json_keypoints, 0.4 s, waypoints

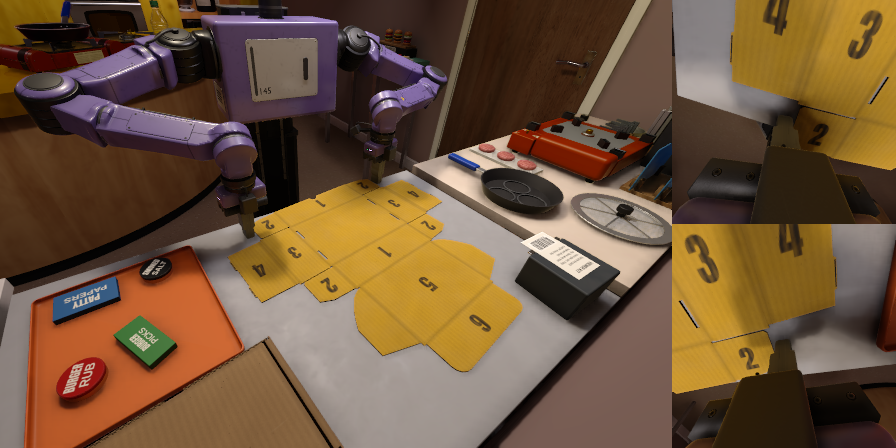R 413 -222 12, 0 0 -100, 11 -99 0, 0. L 336 200 12, 0 1 -100, 25 -97 -1, 0. Base. Camera 981 -323 467, -68 40 -62, 49 87 4
{"right": {"points": [412.0, -221.8, 132.1, 411.4, -211.9, 12.1, 413.6, -231.8, 12.1]}, "left": {"points": [335.8, 199.5, 132.1, 338.1, 190.5, 12.0, 333.1, 209.9, 12.1]}, "base": [0.0, 0.0, 0.000]}

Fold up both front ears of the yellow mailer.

{"right": {"points": [408.2, -213.3, 132.0, 407.0, -204.2, 11.9, 409.2, -224.1, 12.1]}, "left": {"points": [338.8, 193.0, 132.0, 341.0, 182.6, 12.0, 336.0, 202.1, 11.9]}, "base": [0.1, 0.0, 0.000]}
